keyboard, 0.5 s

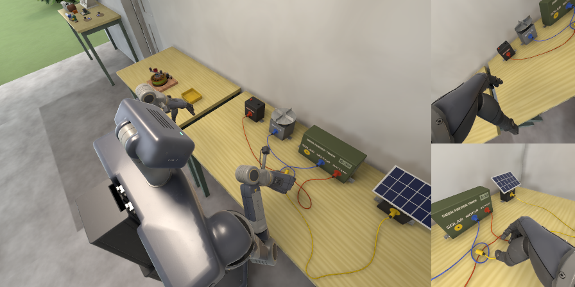R 201 801 447, 29 79 54, 88 0 -47, 15, tips 14 25 125, 15 68 126, 7 43 74, -10 40 66, -21 39 60. L -245 695 744, 0 100 0, -79 0 -62, 96, tips 15 12 123, 21 -106 124, 4 -106 125, -13 -107 122, -28 -104 102. Base. Camera 925, -9 77 63, 99 12 0

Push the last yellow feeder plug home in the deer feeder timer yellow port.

R> d9 f25 w18 q1 x1
